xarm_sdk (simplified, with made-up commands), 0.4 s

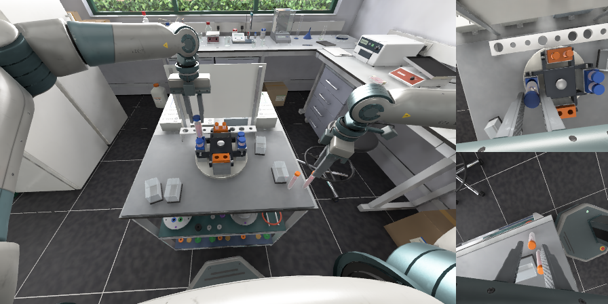R 402 -375 154, 0 0 -100, -82 58 0, 36. L 646 41 235, 0 1 -100, -9 -100 -1, 30. Base. Camera 133 -13 601, 66 -9 -75, -14 -99 0
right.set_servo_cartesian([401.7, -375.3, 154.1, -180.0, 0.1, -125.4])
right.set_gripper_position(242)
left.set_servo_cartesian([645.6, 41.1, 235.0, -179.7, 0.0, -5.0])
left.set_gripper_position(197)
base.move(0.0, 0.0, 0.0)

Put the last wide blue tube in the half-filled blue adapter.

right.set_servo_cartesian([402.0, -375.0, 120.5, -180.1, 0.0, -124.9])
left.set_servo_cartesian([646.0, 41.9, 197.3, -179.7, 0.1, -4.9])
left.set_gripper_position(0)
base.move(0.1, 0.1, 0.0)
